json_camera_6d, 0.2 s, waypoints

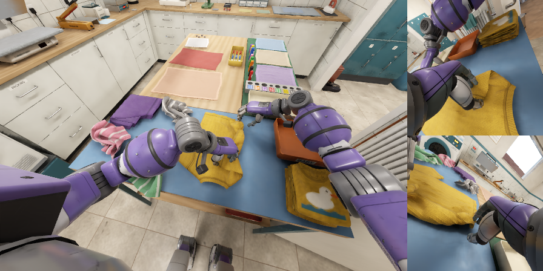R 192 -64 630, -23 47 85, -84 -54 6, 34, tips 15 22 124, 21 71 125, 4 71 125, -13 72 122. L 75 95 505, 3 59 81, -94 29 -17, 40, tips 15 -19 124, 21 -75 126, 4 -75 125, -13 -75 122. Base. Camera 501, 0 -60 -80
{"right": {"position": [0.192, -0.064, 0.630], "rotation": [-0.487, 0.701, -0.520, -0.841, -0.537, 0.064], "gripper": 0.034, "thumb": [0.015, 0.022, 0.124], "index": [0.021, 0.071, 0.125], "middle": [0.004, 0.071, 0.125], "ring": [-0.013, 0.072, 0.122]}, "left": {"position": [0.075, 0.095, 0.505], "rotation": [0.334, 0.757, -0.561, -0.942, 0.287, -0.173], "gripper": 0.040, "thumb": [0.015, -0.019, 0.124], "index": [0.021, -0.075, 0.126], "middle": [0.004, -0.075, 0.125], "ring": [-0.013, -0.075, 0.122]}, "base": [0.000, 0.000, 0.000]}

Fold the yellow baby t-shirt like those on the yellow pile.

{"right": {"position": [0.188, -0.060, 0.634], "rotation": [-0.495, 0.699, -0.517, -0.842, -0.533, 0.085], "gripper": 0.034, "thumb": [0.015, 0.023, 0.125], "index": [0.021, 0.072, 0.125], "middle": [0.004, 0.071, 0.126], "ring": [-0.013, 0.072, 0.122]}, "left": {"position": [0.077, 0.102, 0.513], "rotation": [0.470, 0.712, -0.522, -0.882, 0.403, -0.245], "gripper": 0.041, "thumb": [0.015, -0.019, 0.124], "index": [0.021, -0.074, 0.126], "middle": [0.004, -0.074, 0.126], "ring": [-0.013, -0.075, 0.122]}, "base": [0.000, 0.000, 0.000]}
